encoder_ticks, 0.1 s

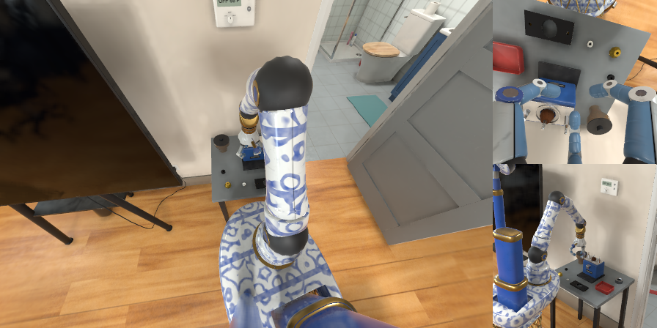R joints 5 24 -3 115 2 42 -69, 468 -51 849, 0 0 -100, 50 87 0, 47, tips 0 -32 132, 27 16 133, -28 16 132. Torso joints 465. Base. Camera 7 127 1477, 53 -19 -83, -34 -94 0
2103,2318,2017,3352,2070,2523,1264,47,0,-32,132,27,16,133,-28,16,132,465,0,0,2048

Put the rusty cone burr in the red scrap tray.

2125,2363,2001,3227,2076,2608,1278,47,0,-32,132,27,16,133,-28,16,132,464,0,0,2048
